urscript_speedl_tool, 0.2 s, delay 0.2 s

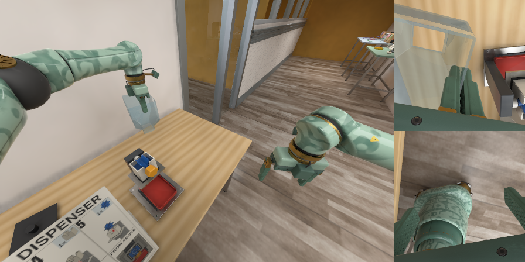R 267 386 213, 0 100 0, 99 0 -15, 110. L -232 312 504, -1 100 0, 54 1 -84, 2. Base. Camera 610, 0 66 75, 100 0 0

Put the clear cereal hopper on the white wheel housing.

speedl(in_tool([0.000, 0.000, 0.000, 0.00, 0.00, 0.00]), a=5) # right
rq_move(0) # right
speedl(in_tool([0.033, 0.105, -0.127, 0.00, 0.00, -1.38]), a=5) # left
rq_move(255) # left
set_base([0.000, 0.000, 0.00])
